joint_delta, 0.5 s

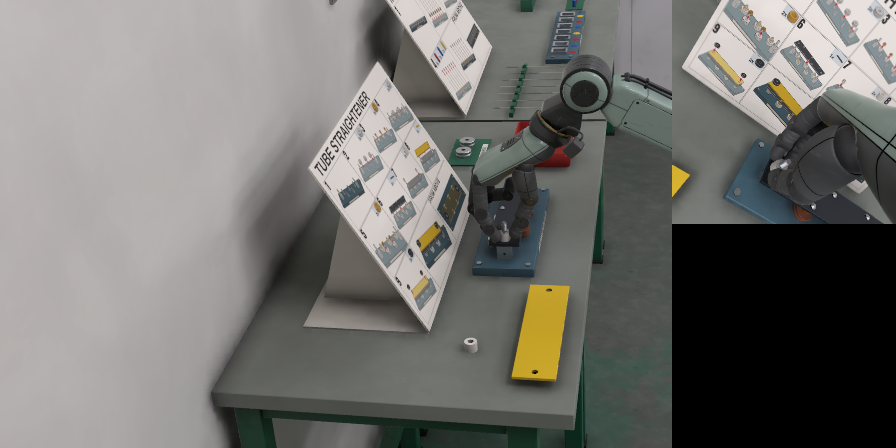R joints -10 -6 124 0 -81 0, 511 97 917, 0 0 -100, 99 17 0, 9, tips 20 42 148, 31 70 150, 8 70 149, -14 49 78. Torso joints 713. Base. Camera 35 1573 1749, 41 -79 -46, -91 -41 -11

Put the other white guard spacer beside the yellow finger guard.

R500508517500475500491t499509498i499496499m499497498r500501493 B500500500
